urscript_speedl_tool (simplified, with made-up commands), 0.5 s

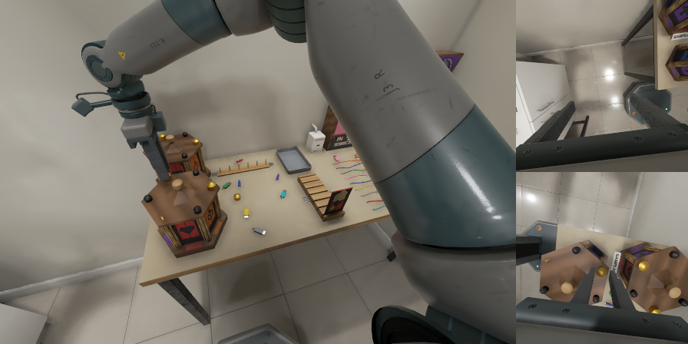R -259 336 378, 0 100 0, -31 0 95, 34. L -623 232 157, 0 100 0, 96 0 28, 128. Base. Head -16 42. Camera 528, 0 67 74, 100 0 0

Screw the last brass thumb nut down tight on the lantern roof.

right: speedl(in_tool([-0.163, -0.004, -0.039, 0.00, 0.00, -0.44]), a=5)
right: rq_move(188)
left: speedl(in_tool([0.000, 0.001, 0.000, 0.00, 0.00, 0.00]), a=5)
left: rq_move(0)
set_base([0.000, 0.000, 0.000])
set_head([0.00, 0.00])
